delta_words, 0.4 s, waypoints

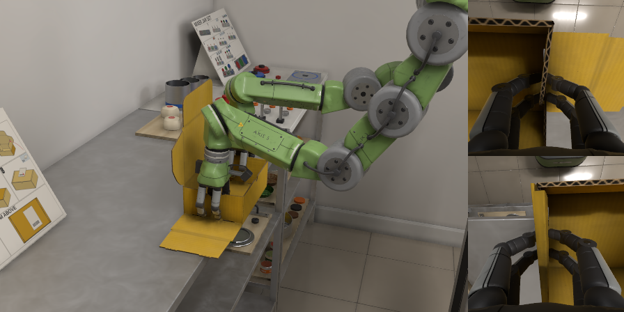R 38 694 1503, 1 100 4, -31 4 -95, 3, tips 18 -10 144, 18 9 143, -18 9 143, -18 -10 144. L -35 703 1286, -6 100 2, -30 0 -95, 0, tips 18 2 145, 18 -13 143, -18 -7 143, -18 6 143. Base. Camera 720, 1 39 92, 100 -3 0

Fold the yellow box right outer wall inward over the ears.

R left 2 down 5 tipaway 0 open 5t500497500i500502500m500503500r500497500 L down 2 tipaway 0t500496498i500506497m500513495r500487494 B500500500
